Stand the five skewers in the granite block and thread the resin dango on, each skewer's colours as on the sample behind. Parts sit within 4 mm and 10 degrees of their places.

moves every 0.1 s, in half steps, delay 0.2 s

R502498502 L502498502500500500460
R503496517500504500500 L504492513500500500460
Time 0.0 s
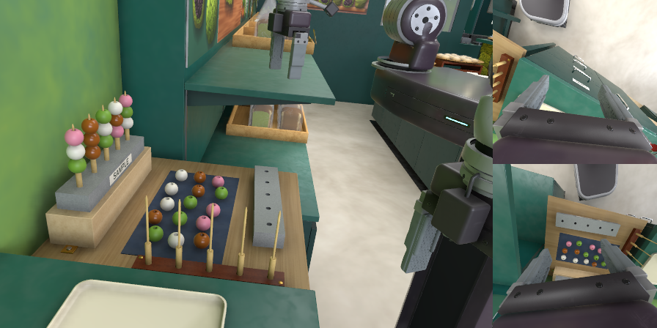C525 R526540464500600500534500406094e571429465 L559564316501600500534500406094e587449343

R503492543500510500500 L507482532500500498460
R505490570500518500500 L513472555501500496473
R510488591500526500500 L521464572503500496500
R518488600500532500500 L527464583503500494500
R526490601502536500500 L531470586503502492500
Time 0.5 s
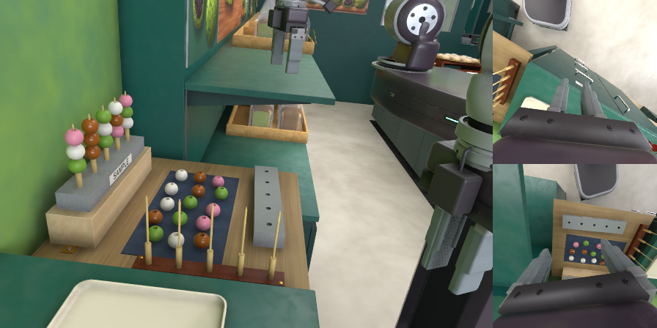C525 R527538475500600500524500403094e572429468 L561560325503600500534499406027e588445348

R533492596502534500500 L535476583505502493500
R540492590502530500500 L541484575505500493500
R537494571504524499500 L537490561503500492500
R527496545504514499500 L526496539
R515498523502506500500 L513498518
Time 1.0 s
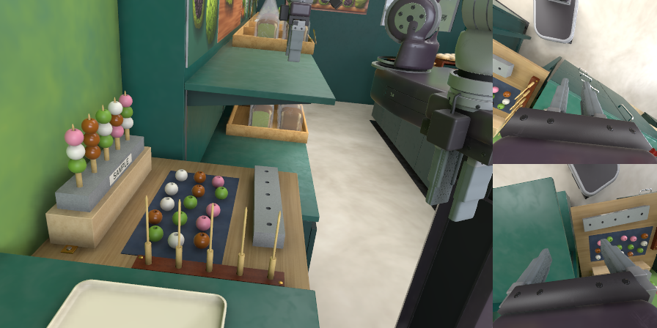C525 R536536502500600499492499400094e576428476 L571553348509600502533499406027e596437363

L505500505
hold
hold
hold
hold
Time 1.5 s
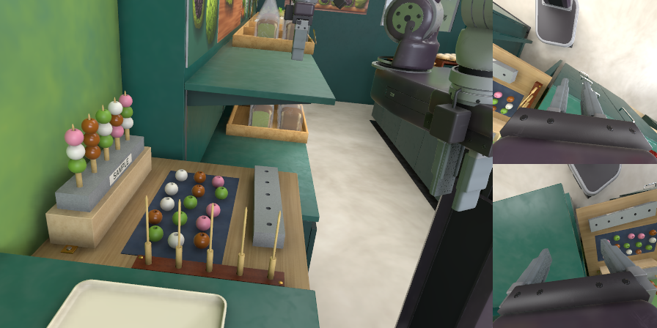C525 R538536504500600500489500401094e577428477 L572554350510599503533499406027e597436364

L502498500
R502498500
L502498500
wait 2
B500500499
B502500490
B504500475
B506500459
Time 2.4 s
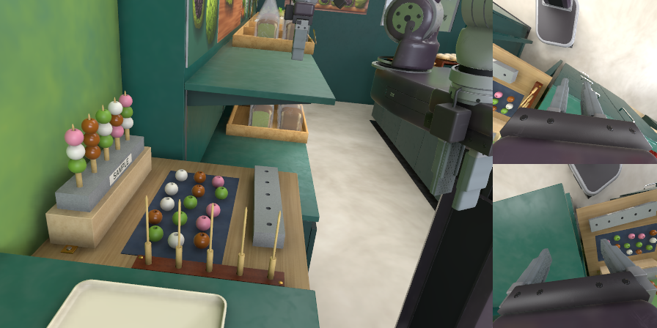C525 R538536505500600500489500401094e577428477 L572553350510599503533499406027e597436365

B508499447
B510499438
B511499433
B511499432
B510499436
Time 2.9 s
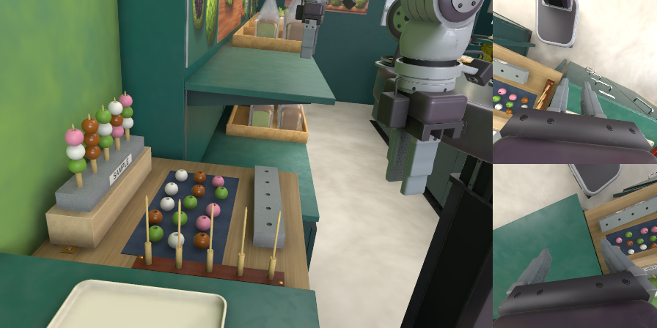C525 R549536517500600500473500404094e582428483 L557553359510599501517500402027e584436368

B509500444
B507500457
B504500472
B502500487
hold
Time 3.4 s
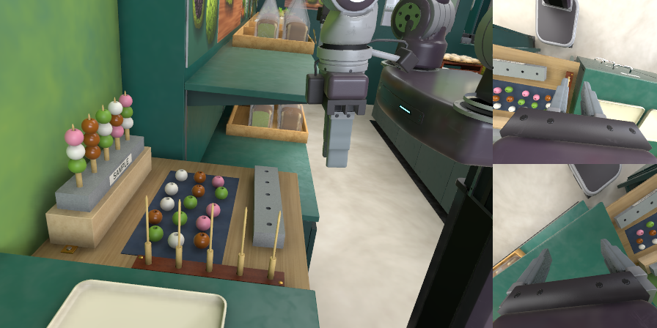C525 R565536530500600500452500412094e591428489 L538553374510599499495499400027e567436377

hold
hold
hold
hold
R502508500e500510500 L502508500e500510500
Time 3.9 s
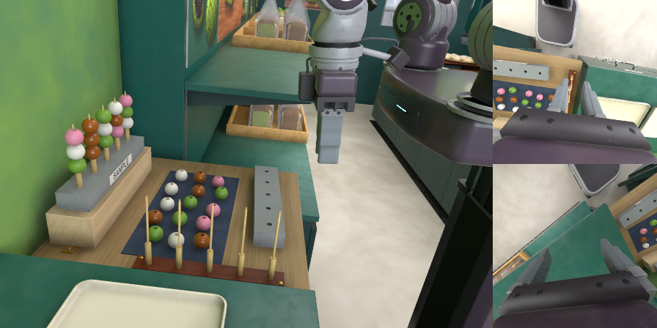C525 R567536531500600500450500413094e592428490 L537553376510599499493499400027e565436378

R502524500e500526500 L502524500e500526500
R500538498e500538500 L500538500e498540500
R500546498e499542502 L500546498e496544499
R502546500e499542502 L501546498e496544499
R502536500e501540498 L502536500e504540501
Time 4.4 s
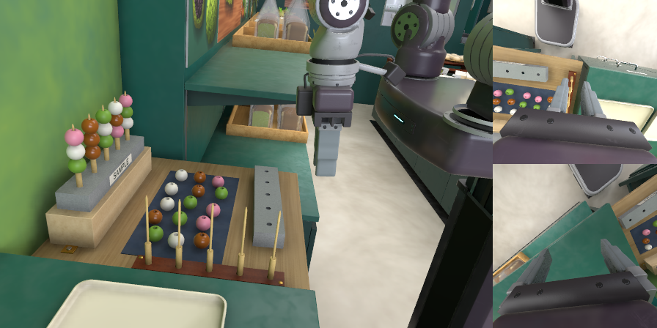C525 R567544531500600500451500413094e591436490 L537561376510599499493499400027e565443378

R502520500e504528493 L500520500e508526500
hold
hold
hold
R500500498 L502502500
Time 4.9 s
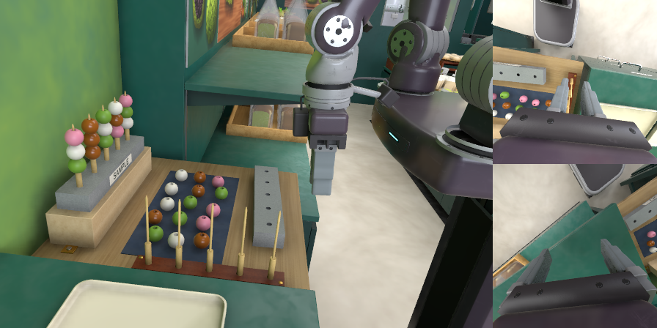C525 R567549531500600500450500413094e592442490 L537566376510599499493499400027e565449378

hold
L502514500
L500540498
L489564499
L475580500500498500500
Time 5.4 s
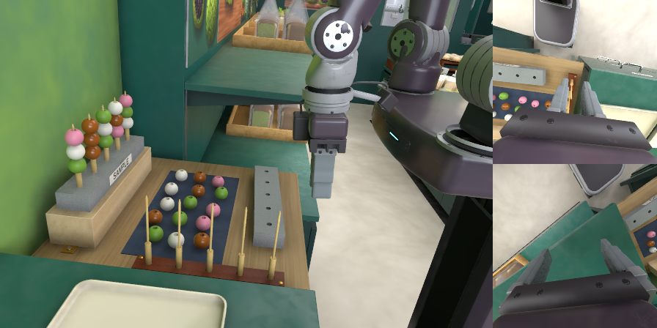C525 R567549531500600500451500413094e592442490 L537569376510599499493499400027e564450378

L473584501
L485580500500498500500
L498564500
L502544500
L502524500
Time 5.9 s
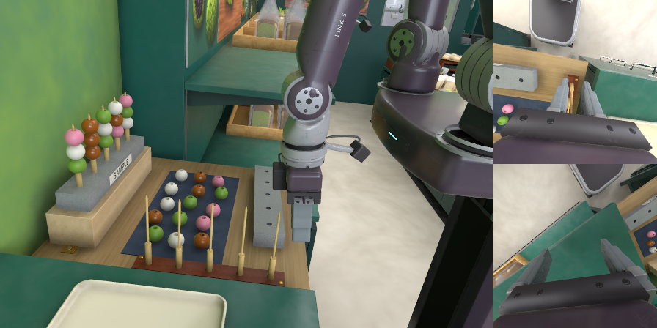C525 R567549531500600500450500413094e592442490 L532592376512599499494500400027e543467378

hold
hold
hold
L479506499
L459512500
L459508502
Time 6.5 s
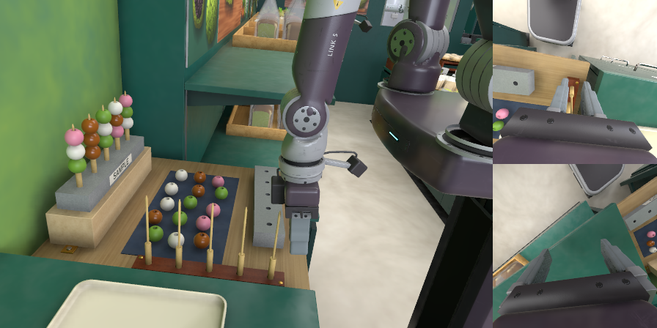C525 R567549531500600500450500413094e592442490 L532595376511599499494500400027e541470378

L469502502
L485500500500500502500
hold
L502498500
L502498500500500500474
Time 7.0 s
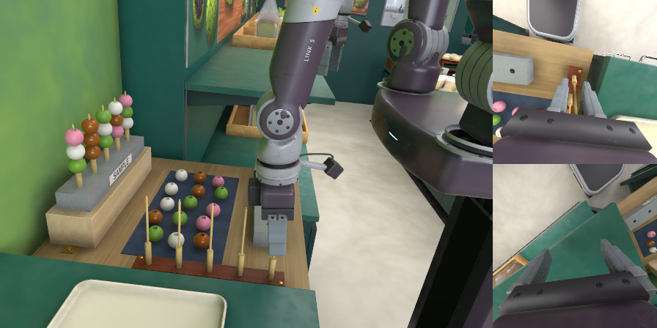C525 R567549531500600500450500413094e592442490 L523597376511599499494500400027e538473378

hold
hold
hold
hold
hold
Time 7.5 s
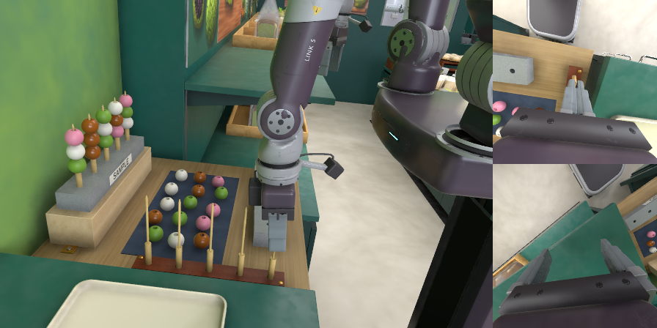C525 R567549531500600500450500413094e592442490 L523597376511599499494500400003e538473378

L502470500
L501440504
L503428528
L504430555
L504446581502500500500
L503464600
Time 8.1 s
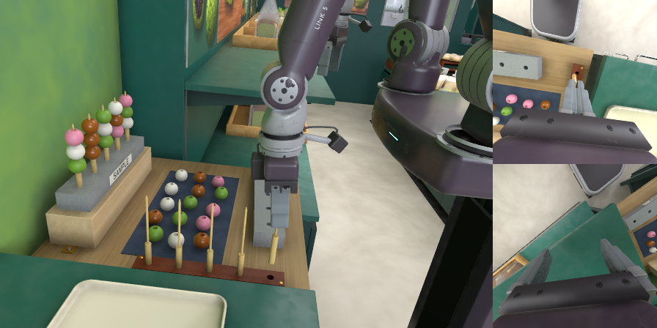C525 R567549531500600500450500413094e592442490 L523583382510599498494499400003e546462383

L503476607
L503480609
L505484608
L505486608
L505488608
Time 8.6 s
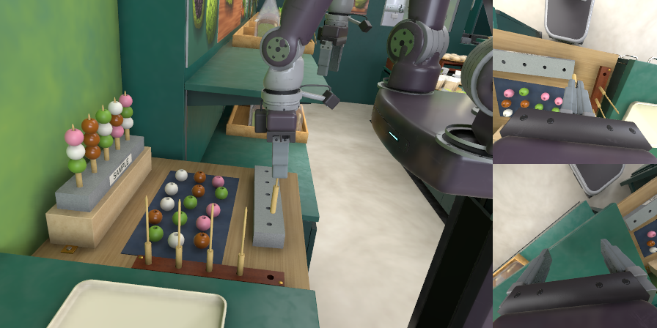C525 R567549531500600500451500413094e592442490 L524576408510599498494499400003e551460395

L503490609
L504494611
L504496611
L505500608
L505502608
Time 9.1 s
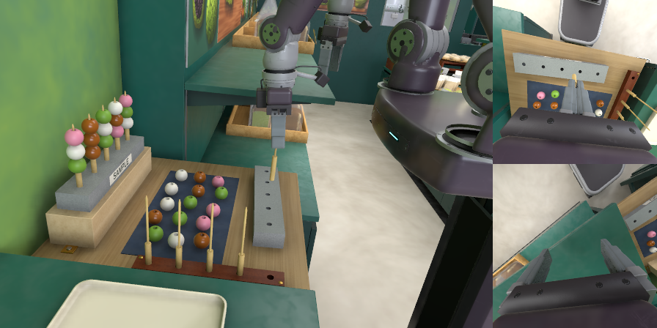C525 R567549531500600500450500413094e592442490 L524574440510599498494499400003e554464414

L505506608
L505512606502500500500
L503524600
L504534588504500499500
L504534555
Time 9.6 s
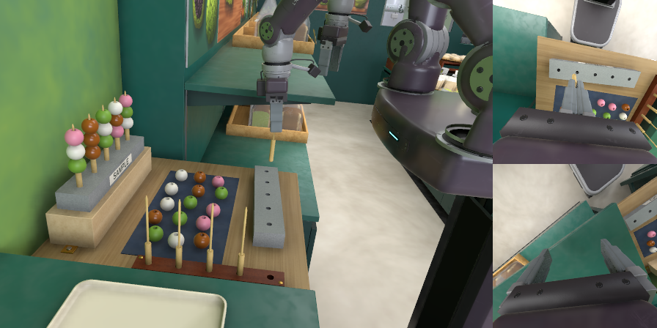C525 R567549531500600500451500413094e592442490 L525577469511599498494498400003e554476430

L503530520
L503526503
L502520500
hold
L502502500
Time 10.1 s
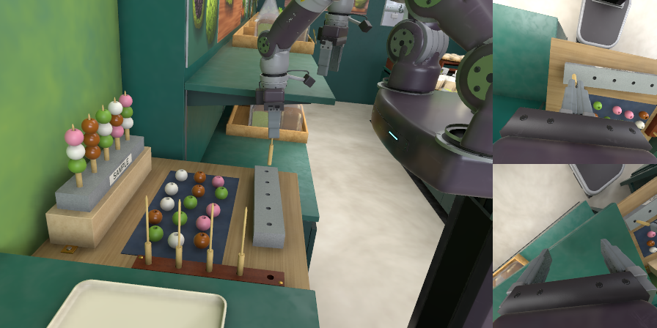C525 R567549531500600500451500413094e592442489 L525585477511599499494500400003e552484435

hold
L501498498
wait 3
L501498496
hold
hold
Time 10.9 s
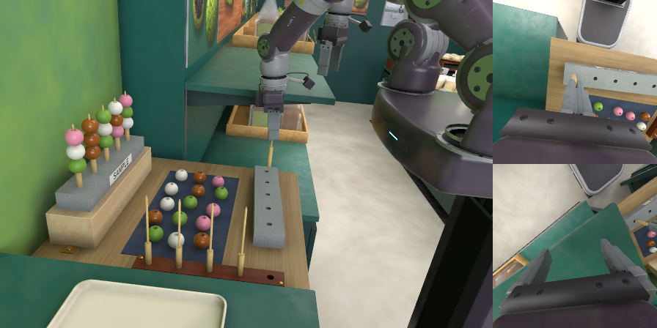C525 R567549531500600500450500413094e592442490 L525586477511599499494500400003e552485435

hold
L497512497
L495526495499500502500
L495532497
L500534498
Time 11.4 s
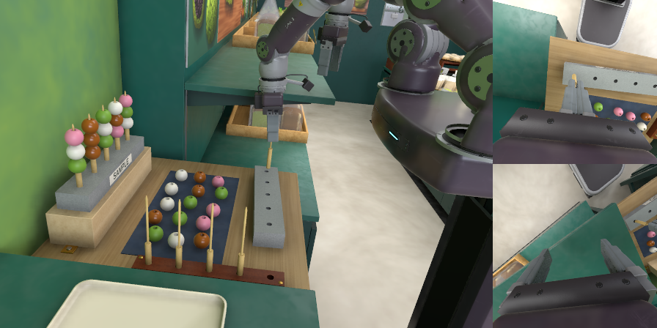C525 R567549531500600500450500413094e592442490 L524589476511599499494499400003e552487436

L501532498
L503524497
L501512498
hold
hold
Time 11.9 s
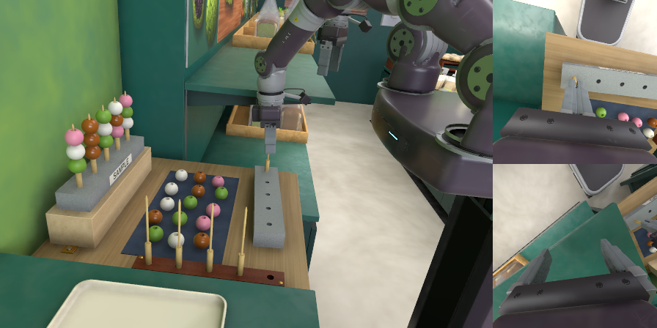C525 R567549531500600500451500413094e592442490 L524596476510599499494500400003e550492437

hold
L501498498500500500523
hold
hold
hold
L517492496
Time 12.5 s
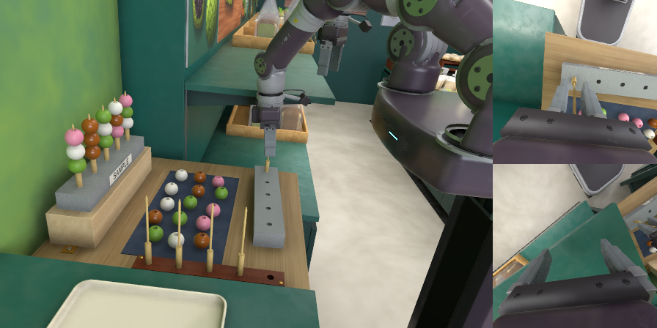C525 R567549531500600500450500413094e592442490 L524596476510599499494499400026e550492437

L544484493
L557478473
L556472438
L539470410
L518474394
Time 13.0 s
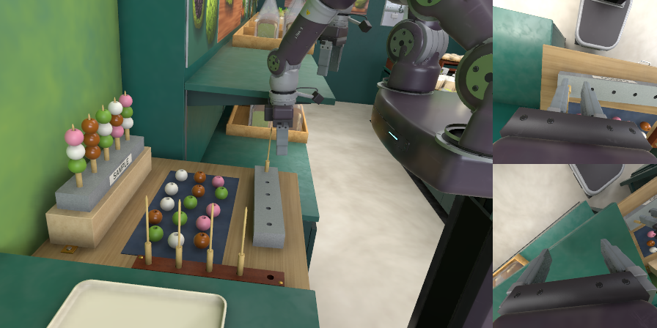C525 R567549531500600500450500413094e592442490 L534592470510600499494500400026e556482434

L501480390
L492482390
L486484390
L484488389
L482490389
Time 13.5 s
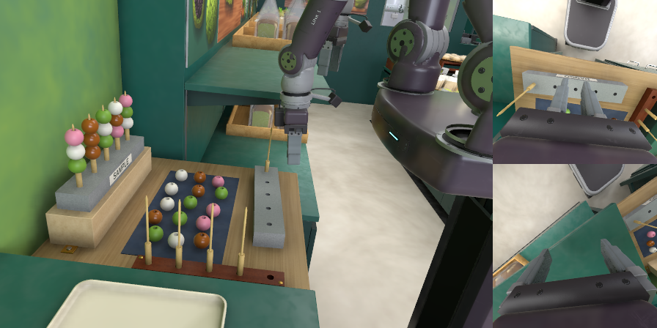C525 R567549531500600500450500413094e592442490 L535587444510599500494501400026e555471422

L478490390
L475494389
L474496389
L474498389
L472500392
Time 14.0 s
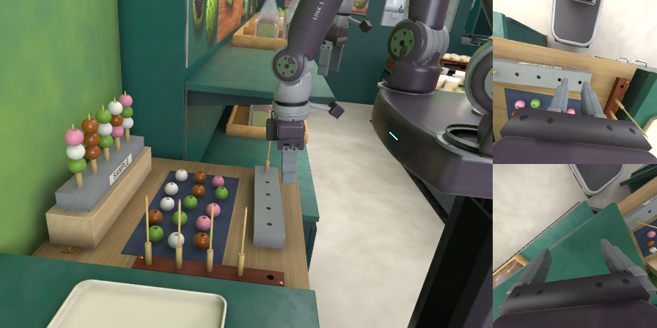C525 R567549531500600500450500413094e592442490 L529585415511599500494501400026e550465404

L470504392
L470510392
L472522400
L474534416
L483538442
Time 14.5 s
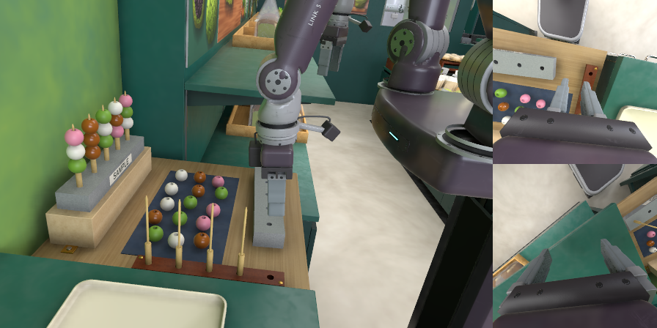C525 R567549531500600500450500413094e592442490 L522586386511599500494501400026e544465386

L493534471
L498522492
hold
L502500500
hold
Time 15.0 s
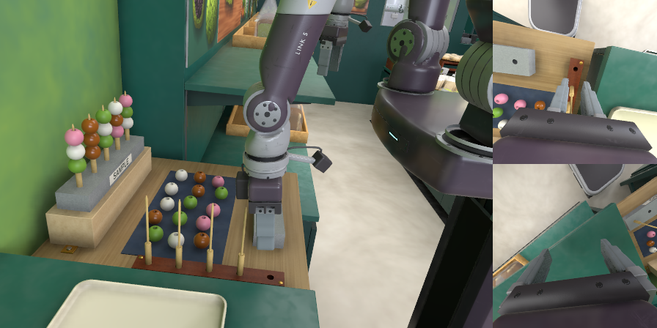C525 R567549531500600500451500413094e592442490 L518595377511599500494500400026e538473378

hold
L479504499
L459510502
L461508502500502500500
L471502501
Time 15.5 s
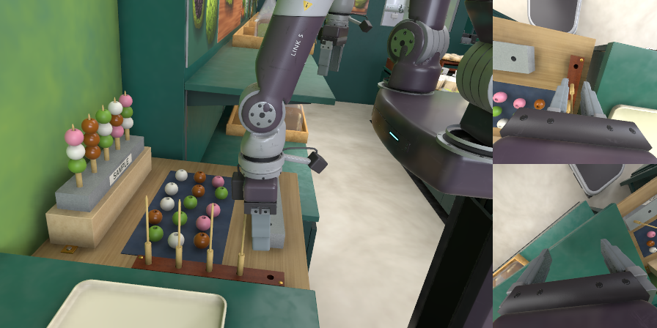C525 R567549531500600500451500413094e592442490 L514596377511599499494500400026e536475379

L485498500
hold
hold
L502498500500500502474
hold
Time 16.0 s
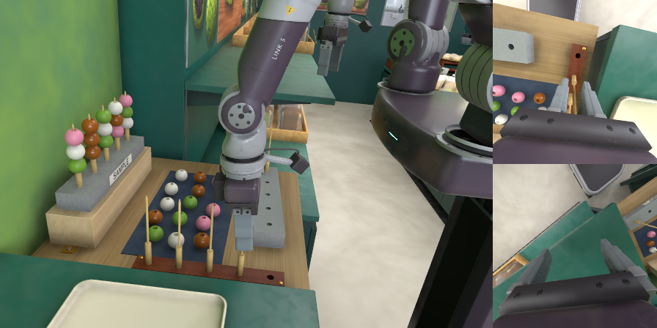C525 R567549531500600500450500413094e592442490 L510596377511599499493500400026e534476379

hold
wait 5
L502500501
hold
hold
L502500500
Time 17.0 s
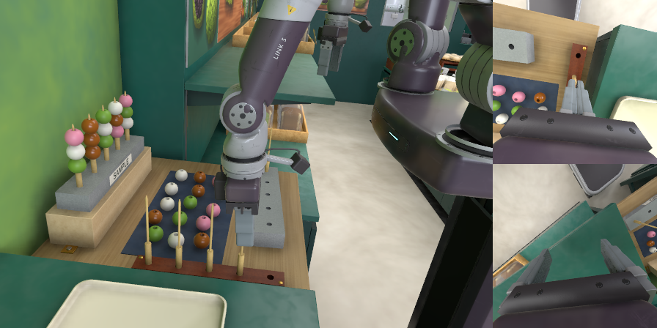C525 R567549531500600500450500413094e592442490 L510596377510599499493500400003e534476379

hold
L502496500
L502472500
L503446503
L508432523
L512430546
L515446573500500498500
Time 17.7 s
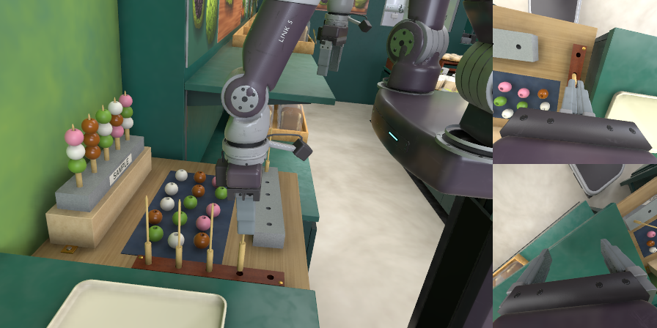C525 R567549531500600500451500413094e592442490 L510588378510600499493500400003e537472379

L517466591
L520480600
L520486602
L520488602
L520492602
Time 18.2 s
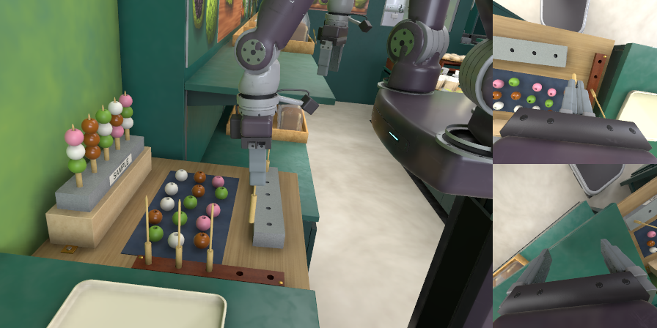C525 R567549531500600500451500413094e592442490 L514578400510599498493498400003e546463391

L520494602
L520496602
L520500602
L518502603
L520506602
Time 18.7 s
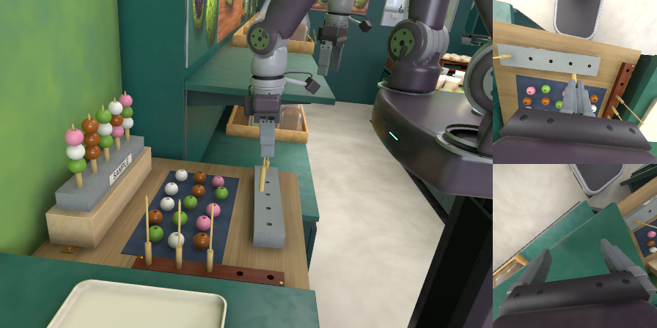C525 R567549531500600500451500413094e592442490 L519576428510599498493498400003e550464406

L520508602
L520516594502500501500
L518522584
L512526553
L505526521
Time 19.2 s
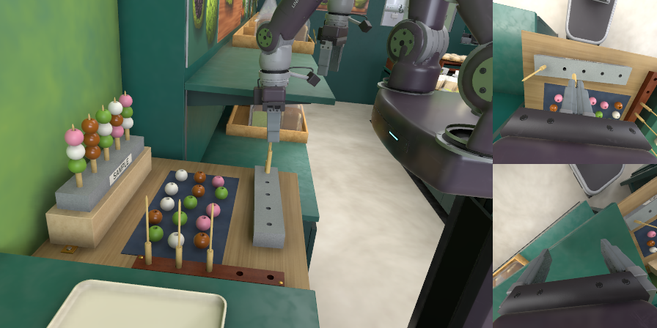C525 R567549531500600500450500413094e592442490 L524579458509600498493498400003e553473424

L501524504
L500518500
hold
hold
hold
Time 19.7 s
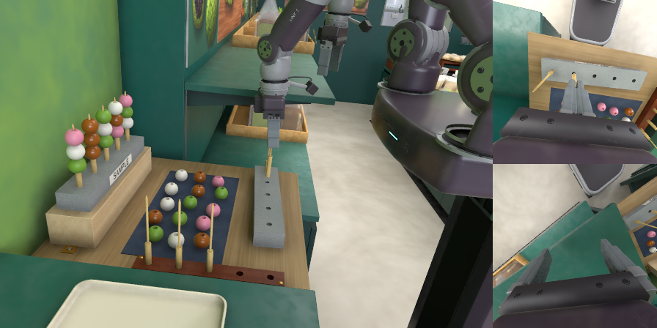C525 R567549531500600500451500413094e592442490 L524585461509600499493499400003e552477427

hold
hold
L501500498
hold
L501500498
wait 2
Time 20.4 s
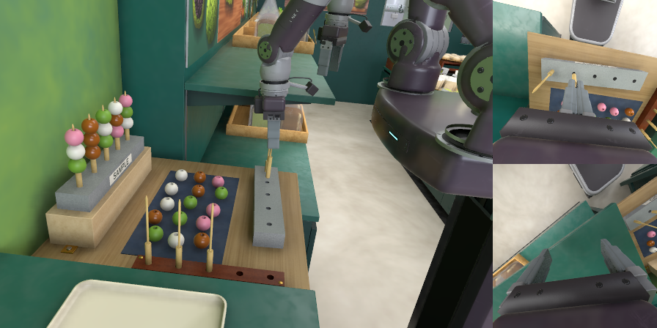C525 R567549531500600500450500413094e592442490 L524585461509600499493499400003e552477427

hold
L501512498
L501526498
L501534498
L501534498
L501530498
L501524498
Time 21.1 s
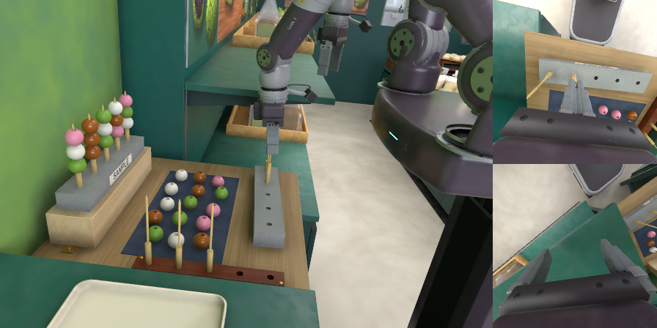C525 R567549531500600500450500413094e592442490 L524591461510600499493499400003e550482429

L501512498
hold
hold
L501500498500500500523
hold
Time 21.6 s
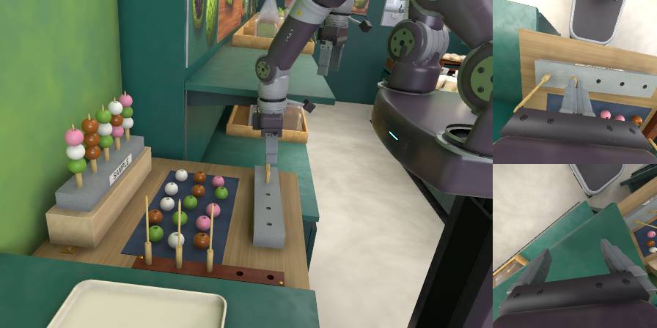C525 R567549531500600500451500413094e592442490 L524595461509600499493499400003e549484430

hold
hold
L515492496
L544486495
L568476484
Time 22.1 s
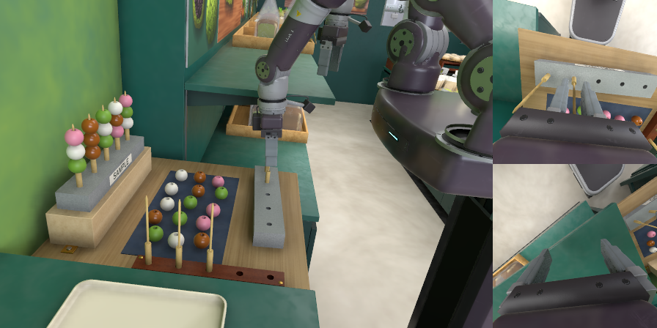C525 R567549531500600500450500413094e592442490 L524596460510600499493499400026e550484430

L583466468
L574464444
L547464418
L518470400
L492476395
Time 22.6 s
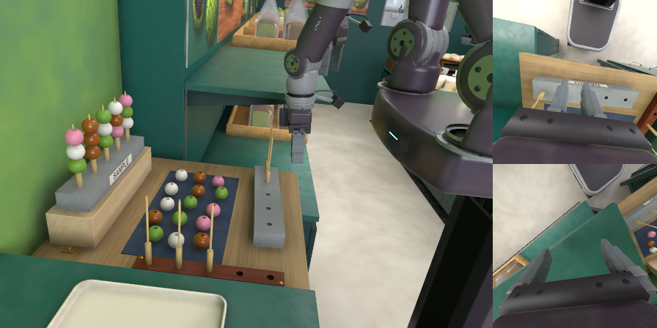C525 R567549531500600500450500413094e592442490 L542588452509600499493500400026e560470423

L473482395
L461488398
L454492400
L449494399
L446498402
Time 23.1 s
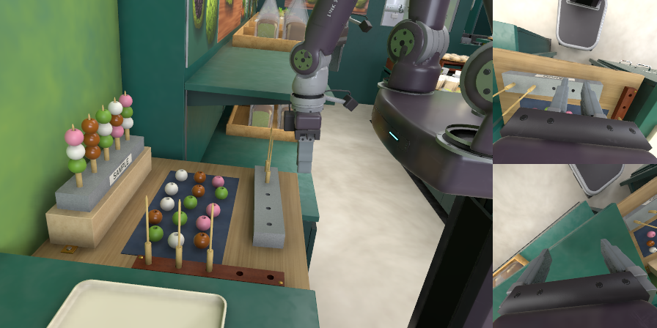C525 R567549531500600500450500413094e592442490 L538583427510600500493501400026e557463409

L442500403
L441502406
L439506406
L435512409
L436518411498500500500
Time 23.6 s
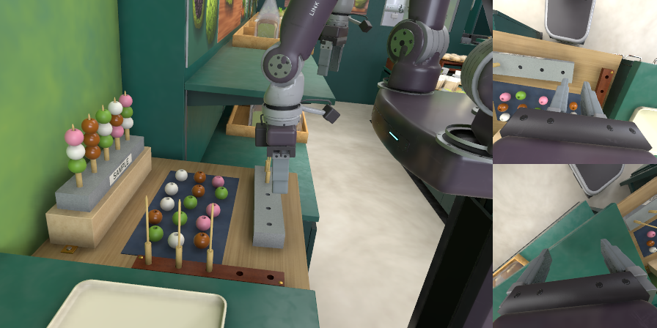C525 R567549531500600500450500413094e592442490 L521583399511599500493501400026e546465390

L440526418
L450538432
L465542453
L484534477
L497522495
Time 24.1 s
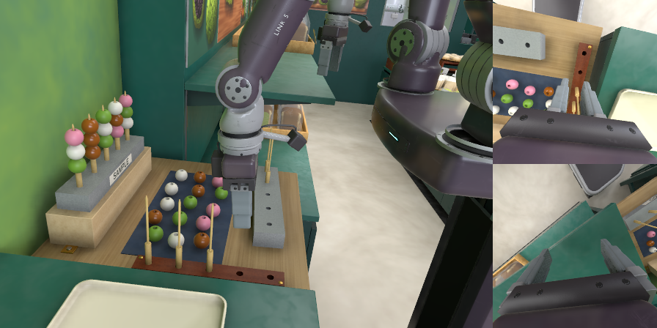C525 R567549531500600500450500413094e592442490 L506591379511599500493501400026e535475379

hold
hold
hold
hold
hold
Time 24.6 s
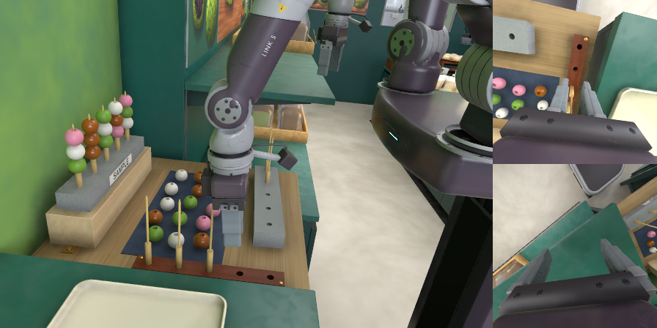C525 R567549531500600500451500413094e592442490 L505595377510599499493500400026e533477379

hold
L502498500
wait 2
L480504501
L459508502
L459506502
L471502501
L486498502
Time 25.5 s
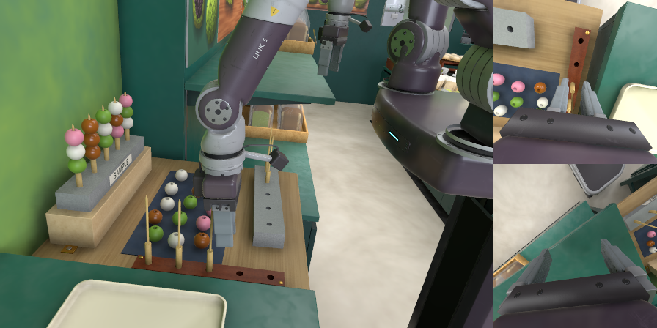C525 R567549531500600500450500413094e592442490 L499596378511599499493500400026e530481379

hold
hold
L501498498500500500474
L501498498
hold
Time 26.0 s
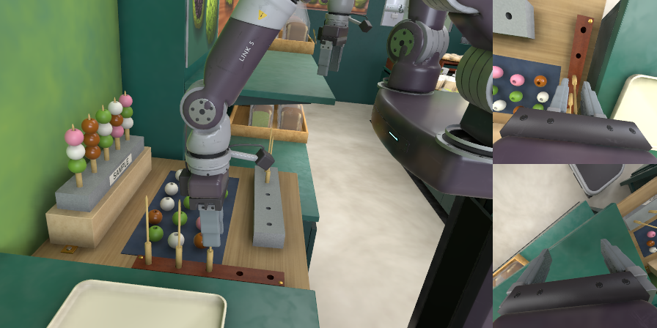C525 R567549531500600500450500413094e592442490 L496596378510599499493500400026e529482380

hold
hold
hold
L502472500
L503444503
L511428520
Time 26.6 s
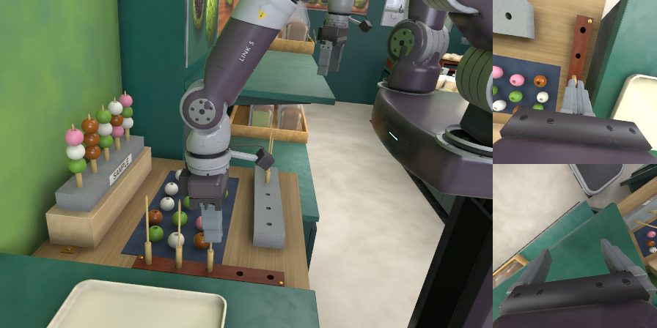C525 R567549531500600500450500413094e592442490 L496594378510599499493500400003e530480380

L521428540
L529444565
L536464586
L540478593
L543484594
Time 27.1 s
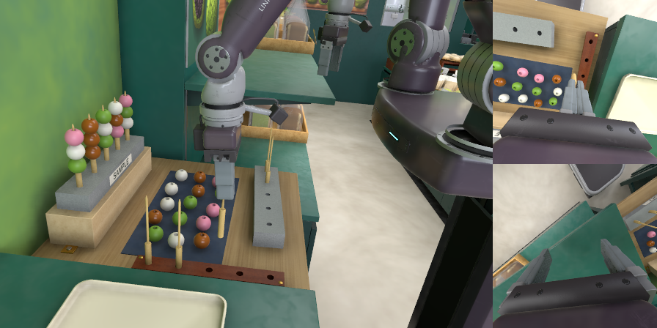C525 R567549531500600500450500413094e592442490 L501579389510599498493499400003e538469385

L543490596
L543492596
L543496594
L543500594
L543504596
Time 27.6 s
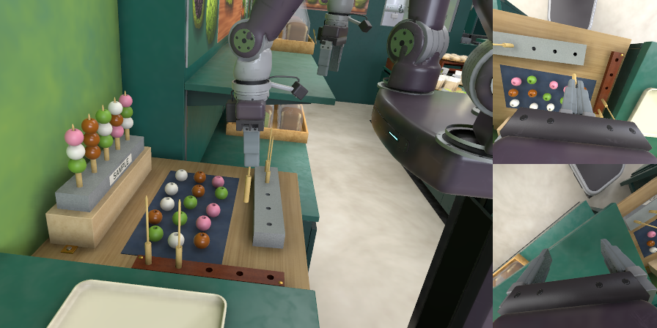C525 R567549531500600500451500413094e592442490 L513576417510599498493499400003e547465401

L543508594
L539516587
L534522576
L523526548
L509526520
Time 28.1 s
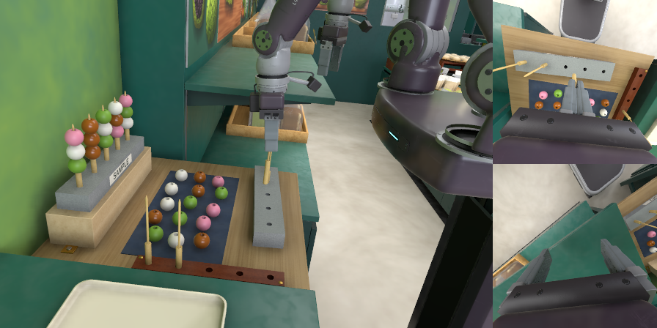C525 R567549531500600500451500413094e592442490 L523579442510599498493499400003e552468416

L503524505
L502518500
L501510498
hold
hold
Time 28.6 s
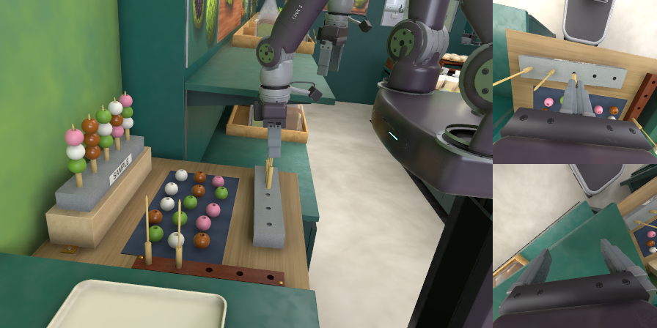C525 R567549531500600500451500413094e592442490 L524585445510599499493499400003e550472419

hold
L501512498
L501528498
L501534498
L500534500
L502530500
